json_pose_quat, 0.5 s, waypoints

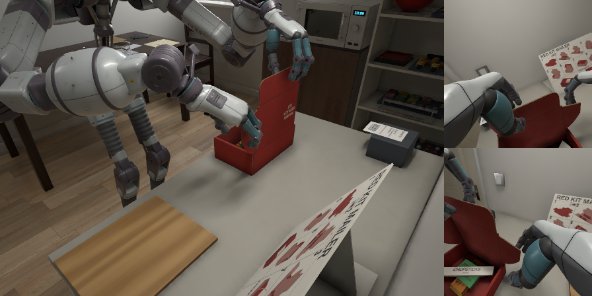R 818 -136 171, -10 46 -88, 98 19 -1, 61, tips 21 17 153, 30 98 155, 6 99 154. L 827 54 280, 16 -21 -97, -99 -1 -16, 33, tips 21 -32 152, 30 -85 155, 6 -85 154. Base. Camera 1246 -659 565, -57 61 -54, 74 67 -2
{"right": {"position": [0.818, -0.136, 0.171], "rotation": [0.190, -0.620, -0.746, -0.149], "gripper": 0.061, "thumb": [0.021, 0.017, 0.153], "index": [0.030, 0.098, 0.155], "middle": [0.006, 0.099, 0.154]}, "left": {"position": [0.827, 0.054, 0.280], "rotation": [0.016, 0.698, -0.704, 0.130], "gripper": 0.033, "thumb": [0.021, -0.032, 0.152], "index": [0.030, -0.085, 0.155], "middle": [0.006, -0.085, 0.154]}, "base": [0.000, 0.000, 0.000]}

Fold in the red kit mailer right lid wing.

{"right": {"position": [0.816, -0.133, 0.166], "rotation": [0.189, -0.621, -0.746, -0.148], "thumb": [0.021, 0.018, 0.153], "index": [0.030, 0.099, 0.155], "middle": [0.006, 0.098, 0.155]}, "left": {"position": [0.827, 0.055, 0.279], "rotation": [0.012, 0.697, -0.704, 0.135], "gripper": 0.018, "thumb": [0.022, -0.038, 0.153], "index": [0.030, -0.076, 0.155], "middle": [0.006, -0.076, 0.155]}}
